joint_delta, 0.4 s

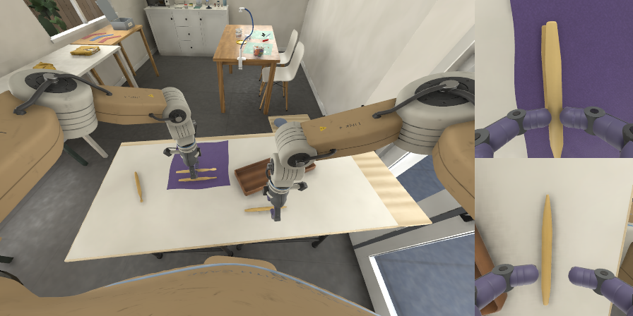R joints 93 2 -118 98 -63 -1 -4, 326 -86 52, 0 0 -100, -98 -17 0, 26, tips 0 -22 130, 0 21 130. L joints 90 16 -115 74 -66 6 -20, 443 206 51, 0 0 -100, 98 18 0, 7, tips 0 13 130, 0 -10 130. Torso joints 614. Base. Camera 93 9 599, 62 6 -78, 9 -100 0

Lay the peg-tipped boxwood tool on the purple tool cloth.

R500499500500500500501501t500500500i500500500 L490492495480508501490493t500494496i500505498 B500500500
